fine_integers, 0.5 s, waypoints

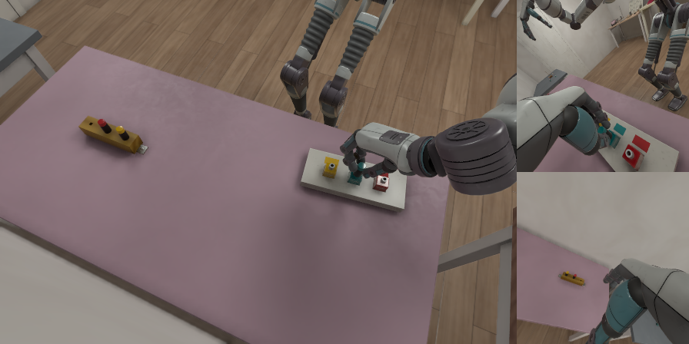R 625 -309 409, 0 0 -100, 100 0 0, 119, tips 21 -14 152, 30 130 154, 6 130 155. L 633 385 84, 0 -4 -100, 18 98 -4, 8, tips 21 -44 153, 34 -73 155, 9 -73 155. Camera 1023 395 648, -37 -29 -88, -60 80 -1
62465,-30909,40895,-22216,-22212,-3,11900,2131,-1355,15192,2995,12957,15361,575,13026,15452,63287,38527,8359,2900,31208,-683,832,2058,-4428,15312,3406,-7261,15450,859,-7339,15461

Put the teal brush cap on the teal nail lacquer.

62493,-30897,40877,-22217,-22208,5,11900,2125,-1353,15192,2996,12955,15362,572,13023,15453,63155,38535,8330,-364,31338,-532,2058,2104,-3664,15290,3412,-8040,15447,853,-8126,15452
